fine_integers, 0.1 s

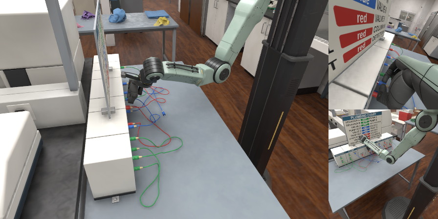R 668 70 110, 35 0 -94, -1 -100 0, 0, tips 23 43 129, 24 67 131, 8 54 76, -14 51 68. Base. Camera 668 950 680, -15 -80 -58, -98 18 0
66843,6991,10972,30869,-79,5651,0,2333,4317,12877,2445,6741,13115,843,5378,7630,-1381,5134,6787,0,0,0

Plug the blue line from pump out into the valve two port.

67991,7098,11023,30873,-101,5691,0,2680,6545,11559,2946,4537,11610,844,5310,7623,-1344,5134,6832,-3,0,-4
